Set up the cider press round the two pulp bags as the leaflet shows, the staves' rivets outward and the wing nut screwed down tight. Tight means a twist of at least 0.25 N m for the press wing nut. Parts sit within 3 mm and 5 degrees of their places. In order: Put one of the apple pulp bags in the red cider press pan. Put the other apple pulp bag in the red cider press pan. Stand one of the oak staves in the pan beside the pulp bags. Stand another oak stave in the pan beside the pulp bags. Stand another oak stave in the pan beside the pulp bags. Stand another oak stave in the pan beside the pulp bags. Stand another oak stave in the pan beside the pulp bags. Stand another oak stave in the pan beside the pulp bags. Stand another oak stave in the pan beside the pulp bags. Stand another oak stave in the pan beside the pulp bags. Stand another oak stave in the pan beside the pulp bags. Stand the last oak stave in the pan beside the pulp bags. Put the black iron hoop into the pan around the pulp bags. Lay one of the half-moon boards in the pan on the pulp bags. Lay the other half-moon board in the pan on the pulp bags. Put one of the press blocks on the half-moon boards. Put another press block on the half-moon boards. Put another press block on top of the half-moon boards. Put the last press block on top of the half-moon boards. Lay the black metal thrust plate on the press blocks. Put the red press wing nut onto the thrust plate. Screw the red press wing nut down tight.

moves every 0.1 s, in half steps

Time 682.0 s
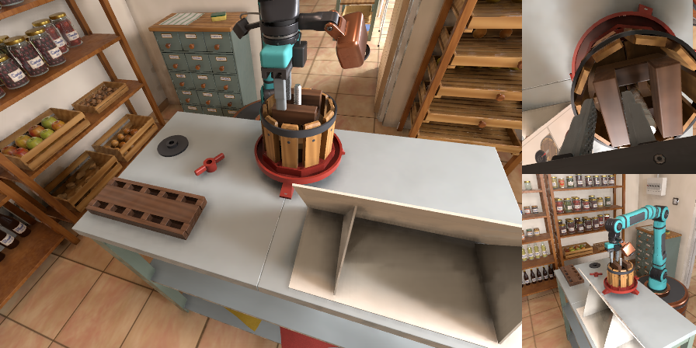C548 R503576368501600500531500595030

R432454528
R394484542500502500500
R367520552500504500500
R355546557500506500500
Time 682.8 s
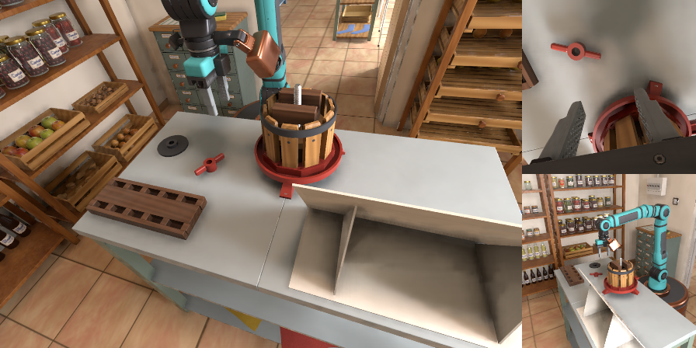C548 R461585383501600500535500594056

R363584554500504502500
R365586554500504502500
R365586554500504502500
R367588552500504502500
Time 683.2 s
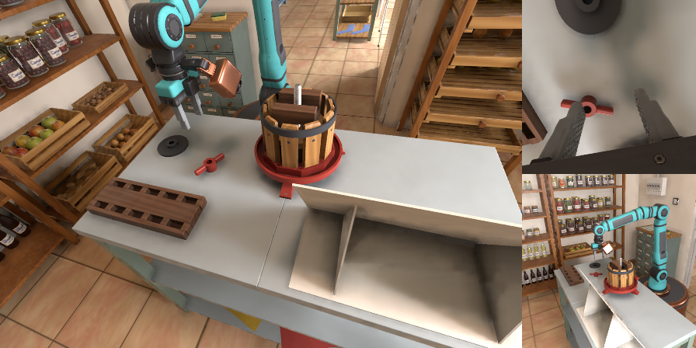C548 R438600392501600499538500593056

R369590552500504502500
R375592550500504502500
R392584542
R422570533
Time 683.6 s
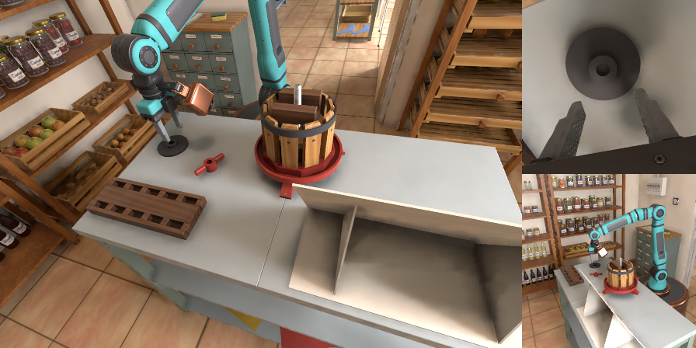C548 R418615399501600499540500592056

R453548521500502502500
R481524511
hold
hold
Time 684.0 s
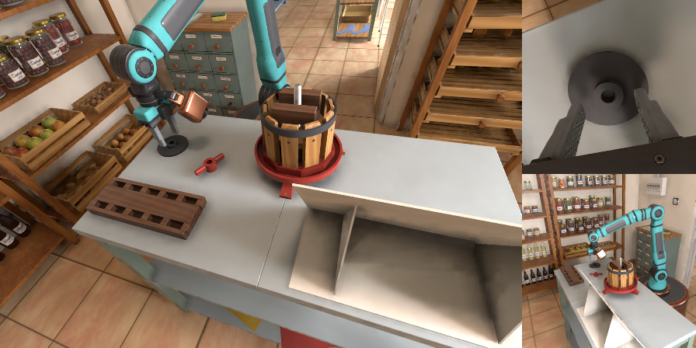C548 R414619401501600499540500592056

hold
hold
hold
hold
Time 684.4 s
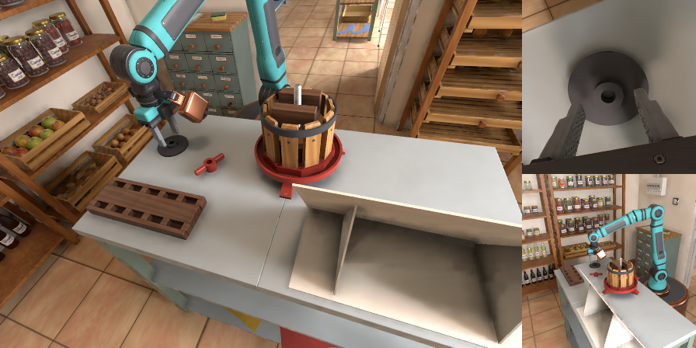C548 R414620401500600499540500592056

hold
R502510500500500502500
R502522500
R502530500
